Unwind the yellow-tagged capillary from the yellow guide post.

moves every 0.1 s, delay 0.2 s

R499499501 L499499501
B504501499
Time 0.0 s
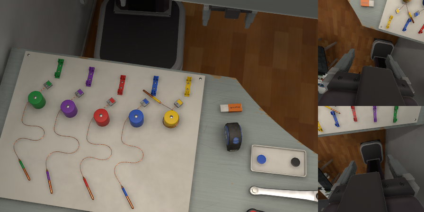C570 R465734409500600500400500507094e453614437 L545732391500600500400500506094e537614426

B514505497
B526509494
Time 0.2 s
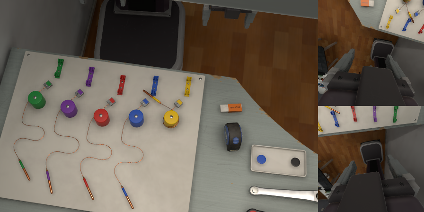C570 R465734409500600500400500508094e453614436 L545731391500600500400500507094e537614425

B538513492
B548516490
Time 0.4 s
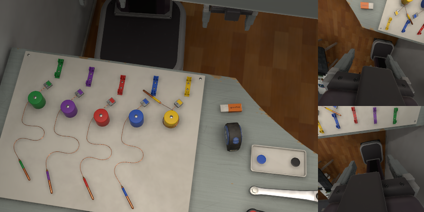C570 R465734404500600500400500509094e454614431 L545731386500600499400500507094e538615419

B553518489
B554519488
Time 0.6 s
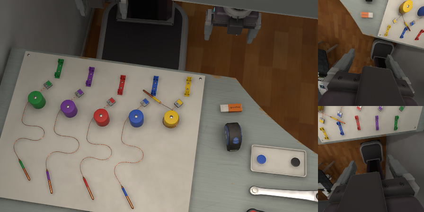C570 R467734393500600500401500510094e456614421 L546731373500600500400500509094e540615407

B551518489
B545515490
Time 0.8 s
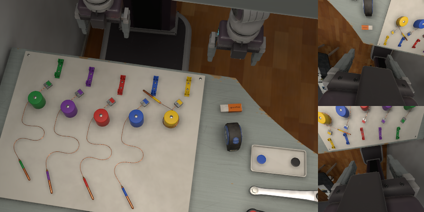C570 R469734380500600501401499512094e458614409 L548732359500600500401500511094e541615394

B537512492
B525509494
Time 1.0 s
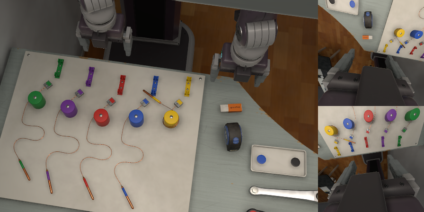C570 R470734370499600501401499513094e459614399 L549732347500600500401500512094e543614383

B512504497
hold
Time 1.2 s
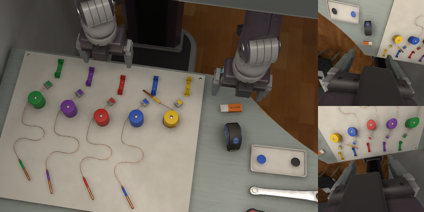C570 R470734363500600501401499514094e460614393 L549732340500600500401500513094e543614376

hold
hold
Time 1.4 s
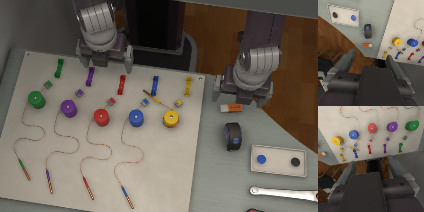C570 R470734363500600501401499514094e460614393 L548732340500600500401500513094e543614375

hold
hold
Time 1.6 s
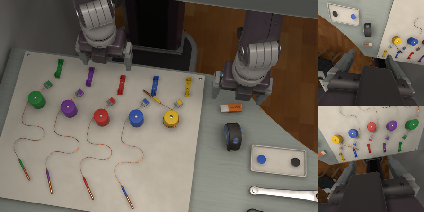C570 R470734364500600500401500514094e460614393 L548731341500600500401500513094e543614375

hold
hold
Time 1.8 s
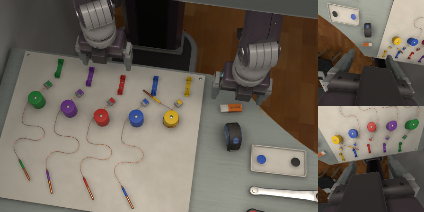C570 R470734363500600501401499514094e460614392 L548732340500600500401500513094e543615375

hold
L499499502
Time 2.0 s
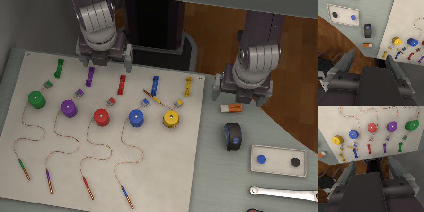C570 R470734363500600501401499514094e460614392 L548732340500600500401500513094e543614375

L497500500500497501500
L492501498500492502500
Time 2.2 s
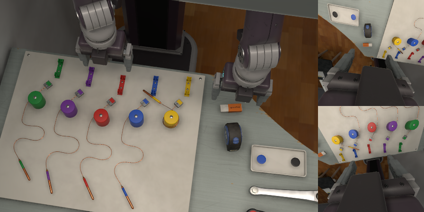C570 R470734364500600500401500514094e460614392 L548732340500600500401500513094e543614375

L486503497499487503500
L480504496498481505500
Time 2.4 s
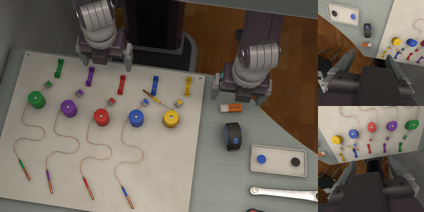C570 R470734363500600500401499514094e460614392 L547732340499600500400499508094e543615374

L475505495498474507500
L472506494499468508500
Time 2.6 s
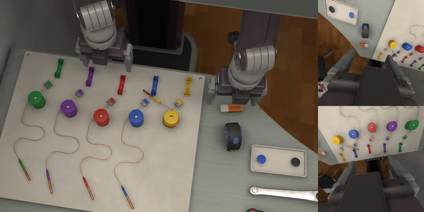C570 R470734363500600500401499514094e460614392 L543733338495600498400495493094e541616374

L469507492500463509500
L467508491501458509500
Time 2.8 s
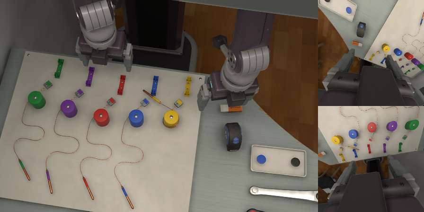C570 R470734364500600500401499514094e460614392 L537735337490599496405489470094e540617372

L467509491502454510500
Re500500501 L468510491503449510500e487508489
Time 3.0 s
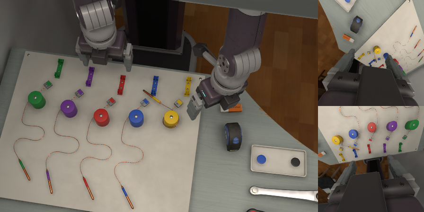C570 R470734363500600500401499514094e460614392 L529737335486599493421484441094e537619371

L471510491504445510500e485510490
L474512494505444509500e484511493
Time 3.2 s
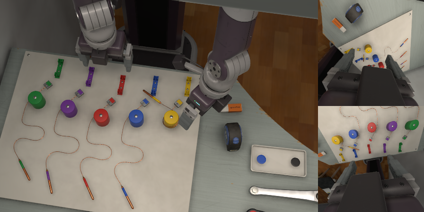C570 R470734363499600500401499514094e460614393 L522740332482598489451481415094e534621368

L477513497506441508500e482512494
Re500500500 L481514500507440507500e481511493
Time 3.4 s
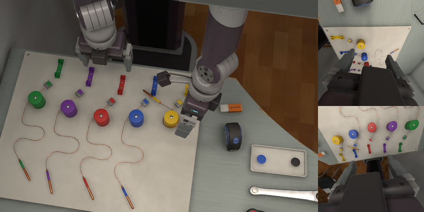C570 R470734363499600500401499514094e460614393 L516743331481597485493483402094e530623367

L484516504508440507500
L487516509509440506500
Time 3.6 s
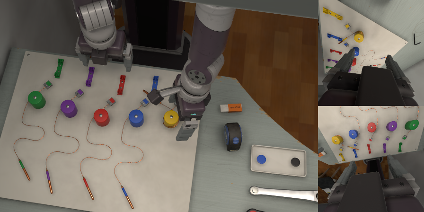C570 R470734363499600500401499514094e460614393 L512746330483597482539490408094e525625365

L490516514509441504500
L492516517509444502500
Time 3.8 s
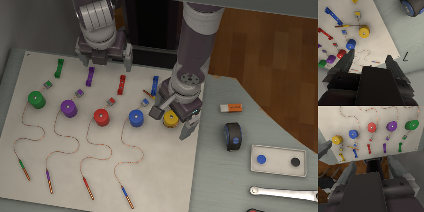C570 R470734363500600500401499514094e460614393 L509750332487597482576499435094e521628364

L493515520508447501500
L494514523508451500500
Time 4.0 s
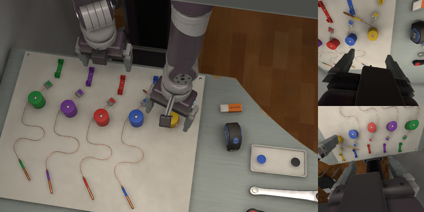C570 R470734363500600500401499514094e460614393 L507754335492599485597504475094e517631363

L494513524507455499500
L495511524506459498500
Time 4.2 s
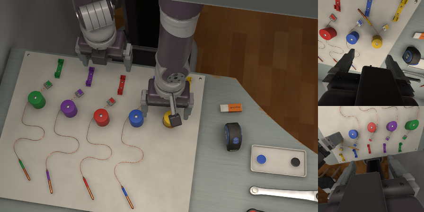C570 R470734363500600500401500514094e460614393 L506757340497599489599505514094e513633363

L496509523506464498500e487508502
Re501500498 L496508521505470498500
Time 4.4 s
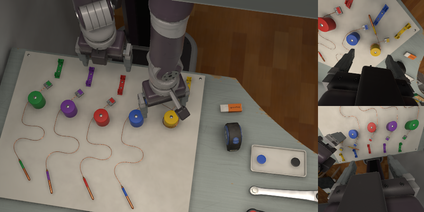C570 R470734363500600500401500514094e460614393 L504760345501600494589502545094e509635363

L496506518504476498500
L498504513503482498500
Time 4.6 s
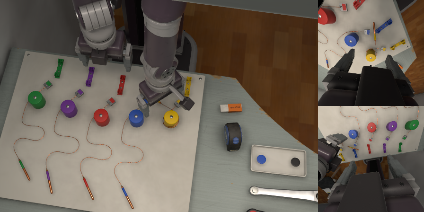C570 R470734364500600500401499514094e460614393 L503762349504600498576498565094e507637364

L499503509502489499500
L499501505501495500500
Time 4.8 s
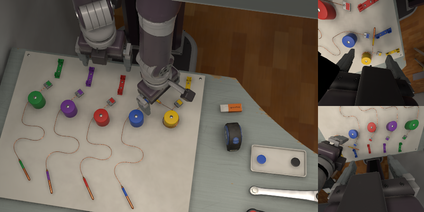C570 R470734363500600500401500514094e460614392 L503763352505600501565496576094e505638364

L500499503
L501499502
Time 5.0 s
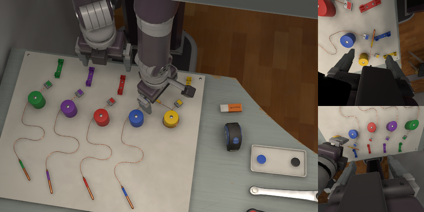C570 R470734363500600500401500514094e460614393 L502763353505600502562495578094e505638364

hold
hold
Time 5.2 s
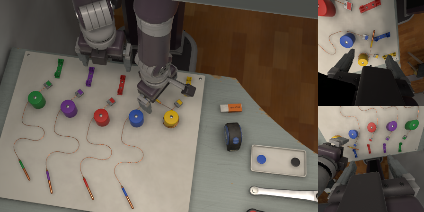C570 R470734363500600500401500514094e460614393 L502763353505600502562495578094e505638364

hold
hold
L500499502
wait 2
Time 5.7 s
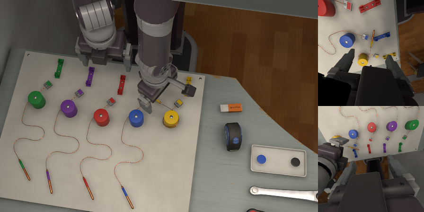C570 R470734363500600500401500514094e460614393 L502763353505600502562495578094e505638364

hold
R484499508 L499503502500500500460
R467500516 L499508503501500500460
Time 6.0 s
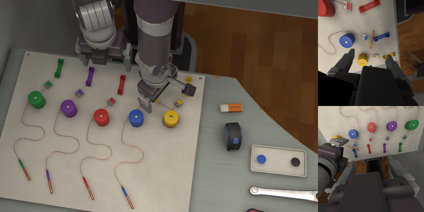C570 R470734363500600500401500514094e460614393 L502763353505600502562495578094e505638364

R460500520 L498513503501500500460
R460499520 L498517503501500500466
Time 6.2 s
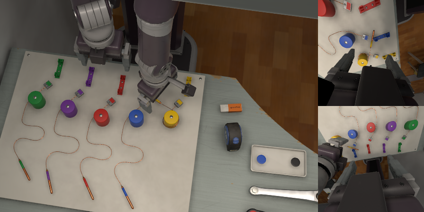C570 R465734366500600500401500514094e456613394 L502764354505600503562495578070e504639363

R462499519 L499518503
R461500519 L500518502500500501500
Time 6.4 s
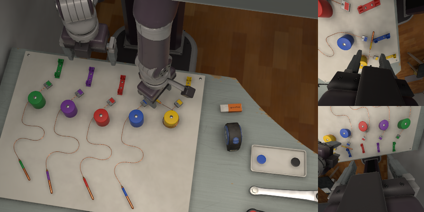C570 R456734370500600500401500514094e451611395 L502768354505600504562494578031e503643362

R462500519 L500514501
R465499518 L500509501
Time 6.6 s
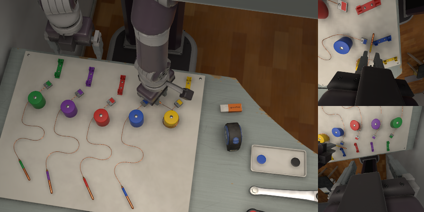C570 R448734374501600500401501514094e445610396 L502772355505600505562493578021e503647361

R478499512 L500504501
hold
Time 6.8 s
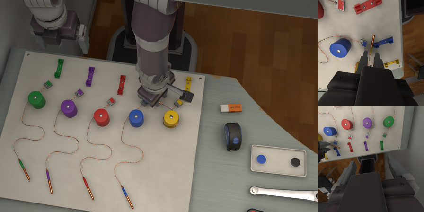C570 R440734378501600500401501514094e440610398 L502775355504600505562494578021e502650360

hold
R501499501
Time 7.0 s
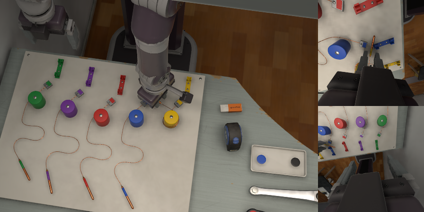C570 R436734380501600500401501515094e438610398 L501776355505600505562494578021e502650360

hold
hold
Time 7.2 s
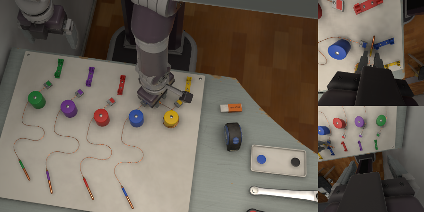C570 R436734380500600500401500514094e439610398 L502776355504600504562494578021e502650360

hold
R500498502
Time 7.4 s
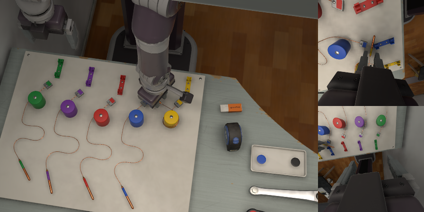C570 R436734380500600500401500514094e439610398 L502776355504600504562494578021e502650360

hold
hold
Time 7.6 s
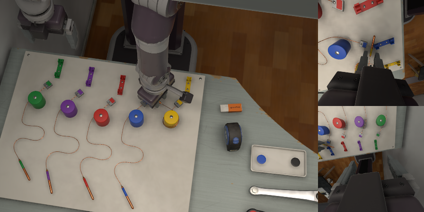C570 R436734380500600501401500514094e439609399 L501776355504600504562494578021e503650360

hold
L500501500
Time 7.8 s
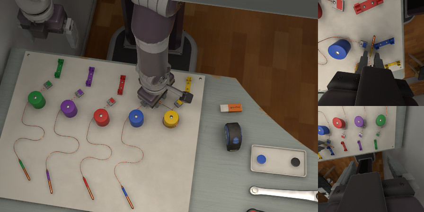C570 R436734380500600500401500514094e439609399 L502776355504600504562494578021e503650360

L500503500
L501504501
L501504502
